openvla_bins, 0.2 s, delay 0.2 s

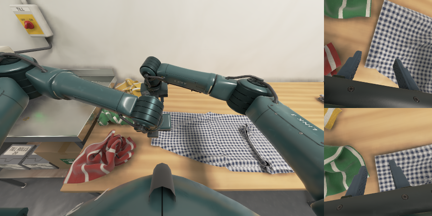R -27 -27 560, 5 51 86, 100 -4 -3, 45. L -25 82 449, 3 35 94, 100 -4 -2, 65. Base. Head 0 43. Camera 1281, 0 -73 -68

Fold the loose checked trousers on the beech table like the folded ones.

130 139 138 127 129 127 104 131 138 138 130 128 128 151 128 128 128 128 128
